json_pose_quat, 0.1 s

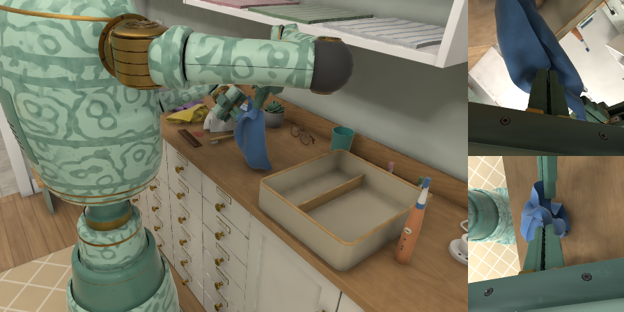R 427 -114 225, 0 42 -91, 100 7 4, 2. L 436 -41 138, -10 -95 -29, 55 -30 78, 2. Base. Camera -200 -851 600, 52 70 -49, 81 -58 3
{"right": {"position": [0.427, -0.114, 0.225], "rotation": [0.143, -0.663, -0.717, -0.158], "gripper": 0.002}, "left": {"position": [0.436, -0.041, 0.138], "rotation": [0.558, 0.777, 0.202, -0.209], "gripper": 0.002}, "base": [0.000, 0.000, 0.000]}

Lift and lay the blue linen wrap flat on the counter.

{"right": {"gripper": 0.001}, "left": {"position": [0.436, -0.035, 0.140], "rotation": [0.558, 0.777, 0.201, -0.208]}}
